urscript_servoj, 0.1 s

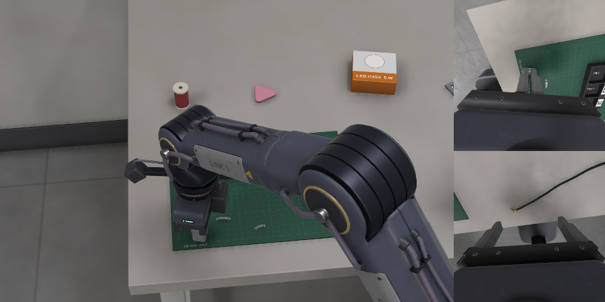R joints -42 40 -4 77 -13 76 44, 442 61 133, 0 0 -100, 0 -100 0, 110. L joints 22 29 -24 80 -4 60 38, 417 535 17, 0 0 -100, 98 -21 0, 4. Torso joints 393. Camera -237 492 987, 64 0 -77, -3 -100 -2
servoj([-0.7377, 0.7065, -0.0627, 1.3432, -0.2355, 1.3264, 0.7687]) # right
rq_move(0) # right
servoj([0.3851, 0.4975, -0.4146, 1.3996, -0.0754, 1.0456, 0.6623]) # left
rq_move(247) # left
set_torso([0.393])

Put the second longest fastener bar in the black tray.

servoj([0.3379, 0.4788, -0.4238, 1.3837, -0.0900, 1.0838, 0.7211]) # left
rq_move(255) # left
